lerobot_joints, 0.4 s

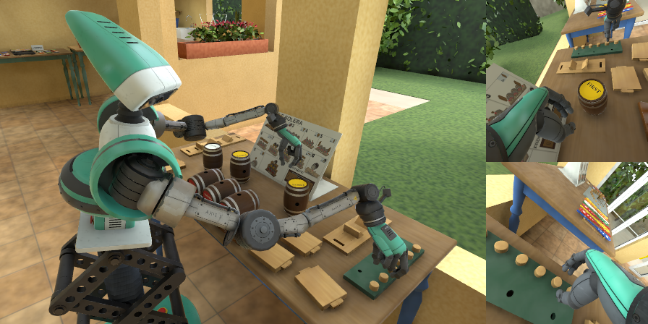R joints 68 22 -31 49 3 -90 76, 681 -390 65, -1 1 -100, 31 -95 -1, 38, tips 15 20 125, 23 73 125, 6 73 125, -10 40 66, -21 39 60. L joints 74 29 -46 73 75 -79 -2, 624 110 162, -23 -15 -96, -79 61 9, 16, tips 15 -31 124, 24 -62 125, 6 -62 125, -10 -40 66, -21 -39 60. Torso joints 205. Base. Camera 60 -865 712, 32 84 -44, 94 -35 2
{"right_j1.pos": 68.1, "right_j2.pos": 22.2, "right_j3.pos": -31.2, "right_j4.pos": 48.9, "right_j5.pos": 2.7, "right_j6.pos": -90.3, "right_j7.pos": 75.6, "right_grip.pos": 40, "right_thumb_x.pos": 15.0, "right_thumb_y.pos": 20.3, "right_thumb_z.pos": 124.6, "right_index_x.pos": 23.3, "right_index_y.pos": 73.3, "right_index_z.pos": 125.4, "right_middle_x.pos": 6.4, "right_middle_y.pos": 73.4, "right_middle_z.pos": 125.0, "right_ring_x.pos": -9.8, "right_ring_y.pos": 40.3, "right_ring_z.pos": 66.0, "right_little_x.pos": -21.5, "right_little_y.pos": 39.1, "right_little_z.pos": 59.6, "left_j1.pos": 73.8, "left_j2.pos": 29.4, "left_j3.pos": -46.2, "left_j4.pos": 72.9, "left_j5.pos": 74.6, "left_j6.pos": -78.9, "left_j7.pos": -1.9, "left_grip.pos": 16, "left_thumb_x.pos": 14.7, "left_thumb_y.pos": -31.5, "left_thumb_z.pos": 124.1, "left_index_x.pos": 23.9, "left_index_y.pos": -62.1, "left_index_z.pos": 125.5, "left_middle_x.pos": 6.3, "left_middle_y.pos": -62.4, "left_middle_z.pos": 125.1, "left_ring_x.pos": -9.7, "left_ring_y.pos": -39.8, "left_ring_z.pos": 66.0, "left_little_x.pos": -21.3, "left_little_y.pos": -38.6, "left_little_z.pos": 59.6, "t1.pos": 204.9, "forward.pos": 0.0, "left.pos": 0.0, "turn_left.pos": 0.0}

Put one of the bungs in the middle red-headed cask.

{"right_j1.pos": 67.6, "right_j2.pos": 22.0, "right_j3.pos": -31.3, "right_j4.pos": 48.6, "right_j5.pos": 2.4, "right_j6.pos": -89.4, "right_j7.pos": 75.9, "right_grip.pos": 40, "right_thumb_x.pos": 15.2, "right_thumb_y.pos": 19.9, "right_thumb_z.pos": 124.5, "right_index_x.pos": 23.3, "right_index_y.pos": 73.3, "right_index_z.pos": 125.4, "right_middle_x.pos": 6.4, "right_middle_y.pos": 73.4, "right_middle_z.pos": 125.4, "right_ring_x.pos": -9.8, "right_ring_y.pos": 40.4, "right_ring_z.pos": 65.6, "right_little_x.pos": -21.4, "right_little_y.pos": 39.5, "right_little_z.pos": 59.1, "left_j1.pos": 73.8, "left_j2.pos": 29.3, "left_j3.pos": -46.2, "left_j4.pos": 72.9, "left_j5.pos": 74.7, "left_j6.pos": -78.9, "left_j7.pos": -2.0, "left_grip.pos": 16, "left_thumb_x.pos": 14.8, "left_thumb_y.pos": -31.2, "left_thumb_z.pos": 124.2, "left_index_x.pos": 23.3, "left_index_y.pos": -61.9, "left_index_z.pos": 125.1, "left_middle_x.pos": 6.2, "left_middle_y.pos": -62.7, "left_middle_z.pos": 125.5, "left_ring_x.pos": -9.8, "left_ring_y.pos": -40.0, "left_ring_z.pos": 66.0, "left_little_x.pos": -21.1, "left_little_y.pos": -38.8, "left_little_z.pos": 59.6, "t1.pos": 204.9, "forward.pos": 0.0, "left.pos": 0.0, "turn_left.pos": 0.0}
